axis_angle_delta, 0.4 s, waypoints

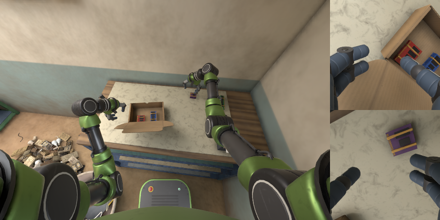R 761 -191 968, 15 2 -99, -42 -91 -8, 64, tips 0 -41 145, 12 40 146, -12 40 147. L 503 271 1042, 26 1 -97, 62 -77 16, 40, tips 0 29 145, 12 -28 147, -12 -28 147. Base. Head 0 56. Camera 106 0 1670, 56 0 -83, 0 -100 0

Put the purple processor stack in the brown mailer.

right position: 0.6 -3.6 -1.8; rotation: -0.22 -0.23 -0.95 2.8; gripper: 6.3; thumb: 0.0 0.0 0.0; index: 0.0 0.0 0.0; middle: 0.0 0.0 0.0
left position: 0.0 0.0 0.0; gripper: 4.0; thumb: 0.0 -0.1 0.0; index: 0.0 0.0 0.0; middle: 0.0 0.0 0.0
base: 0.0 0.0 0.0
head: 0.1 0.0
